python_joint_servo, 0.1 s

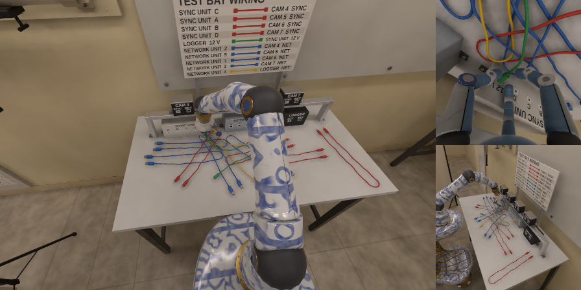R joints 5 48 27 86 -43 36 -57, 670 116 858, 35 0 -94, -16 98 -7, 28, tips 0 -21 146, 19 11 147, -20 12 147. Torso joints 503. Base. Head -8 50. Camera 17 140 1523, 64 -9 -77, -14 -99 0
arm.servo_j([0.088, 0.839, 0.472, 1.495, -0.755, 0.623, -0.997])
arm.gripper.move(0.028)
arm.move_thumb(0.000, -0.021, 0.146)
arm.move_index(0.019, 0.011, 0.147)
arm.move_middle(-0.020, 0.012, 0.147)
torso.move(0.503)
base.move(0.000, 0.000, 0.000)
head.move(-0.140, 0.872)

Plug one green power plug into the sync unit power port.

arm.servo_j([0.100, 0.749, 0.490, 1.591, -0.736, 0.631, -0.986])
arm.gripper.move(0.037)
arm.move_thumb(0.000, -0.024, 0.147)
arm.move_index(0.021, 0.012, 0.147)
arm.move_middle(-0.029, 0.012, 0.148)
